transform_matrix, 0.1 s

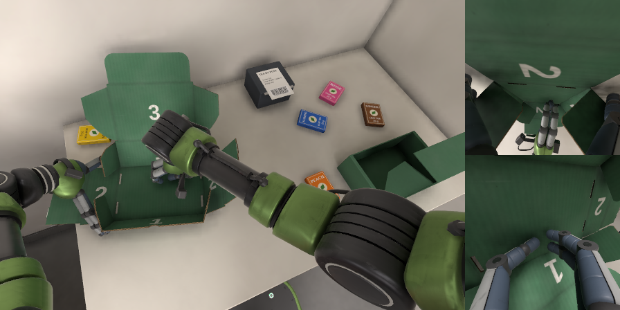R 529 141 23, 18 45 -87, 11 87 47, 11, tips 0 -13 144, 12 14 146, -12 15 147. L 526 272 10, -17 -65 -75, 97 -24 -1, 126, tips 0 103 127, 12 -102 129, -12 -102 129. Base. Camera 245 84 636, 44 -19 -88, -28 -96 6
right matrix: -0.977 0.114 0.181 0.529 0.185 0.874 0.449 0.141 -0.107 0.473 -0.875 0.023; gripper: 0.011; thumb: 0.000 -0.013 0.144; index: 0.012 0.014 0.146; middle: -0.012 0.015 0.147
left matrix: 0.169 0.972 -0.167 0.526 0.726 -0.237 -0.645 0.272 -0.666 -0.012 -0.745 0.010; gripper: 0.126; thumb: 0.000 0.103 0.127; index: 0.012 -0.102 0.129; middle: -0.012 -0.102 0.129
base: 0.000 0.000 0.000

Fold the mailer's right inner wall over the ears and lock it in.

right matrix: -0.977 0.117 0.177 0.527 0.185 0.877 0.444 0.137 -0.103 0.467 -0.878 0.008; gripper: 0.046; thumb: 0.000 -0.048 0.149; index: 0.012 0.015 0.146; middle: -0.012 0.015 0.146
left matrix: 0.167 0.971 -0.168 0.528 0.726 -0.237 -0.646 0.272 -0.667 -0.014 -0.745 0.010; thumb: 0.000 0.090 0.136; index: 0.012 -0.089 0.137; middle: -0.012 -0.089 0.137
